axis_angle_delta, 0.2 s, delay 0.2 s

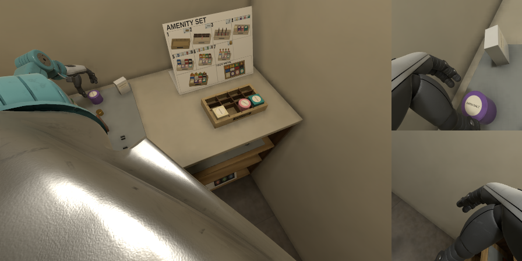R 138 -320 732, 0 0 -100, 88 -48 0, 96, tips 15 -12 123, 21 106 124, 4 106 125. L 205 758 938, 0 0 -100, -84 -54 0, 70, tips 15 -4 125, 24 -89 125, 6 -89 125. Base. Head 40 58. Camera 86 44 1470, 40 34 -85, 65 -76 0

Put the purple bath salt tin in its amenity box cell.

right position: 0.0 0.0 0.0; thumb: 0.0 0.0 0.0
left position: -0.2 -0.2 -2.7; rotation: 0.00 0.00 1.00 0.5; gripper: 5.5; thumb: 0.0 -0.7 0.0; index: 0.0 1.0 0.0; middle: 0.0 0.9 0.0
base: 0.0 0.0 0.0
head: -0.1 0.0
